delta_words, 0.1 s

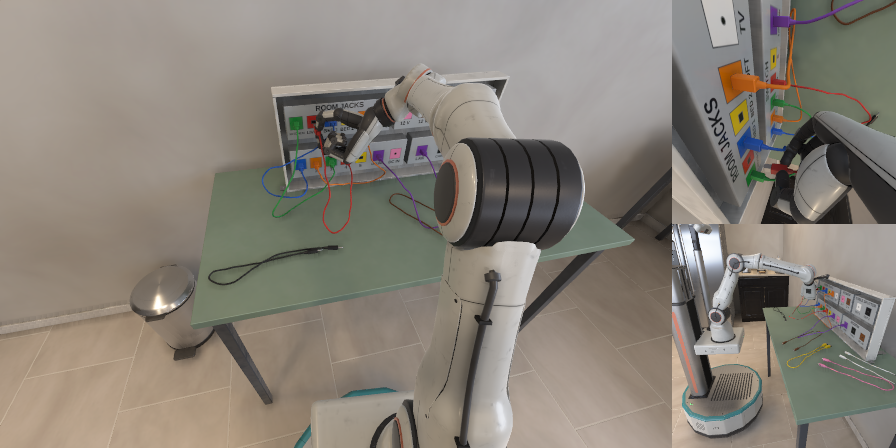R -58 348 712, -95 2 31, 1 100 -3, 0, tips 25 51 155, 27 79 157, 9 64 89, -14 61 79, -31 59 71. Base. Camera 583, 0 70 72, 100 0 0

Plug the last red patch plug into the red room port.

R left 7 down 2 away 20 tipnear 3 tipright 1t502516492i502484490m500500500r500500499l500500501 B500500500
